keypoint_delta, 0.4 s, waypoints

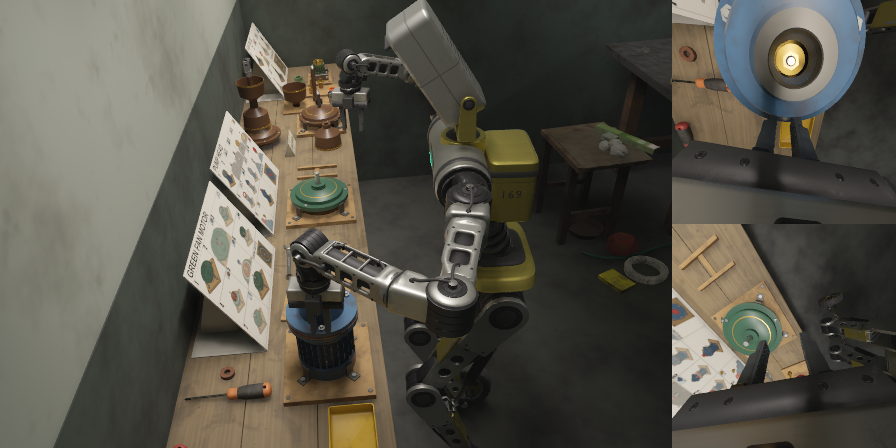R -9 782 1654, 0 100 0, 96 0 -26, 44. L -102 865 866, 0 100 0, 99 0 -12, 19. Base. Camera 1064, -5 57 82, 100 8 0

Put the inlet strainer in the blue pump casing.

R500500500 L500481500500501501500501501 B500500500
